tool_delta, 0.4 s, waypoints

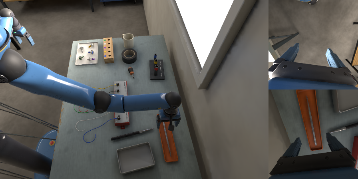R 157 884 364, 1 100 -9, -99 0 -11, 87. L -818 854 1003, 0 100 0, -97 0 24, 94. Base. Camera 976, -2 83 56, 100 2 0

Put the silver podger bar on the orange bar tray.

R502500474499500500506 L500500500 B500500500
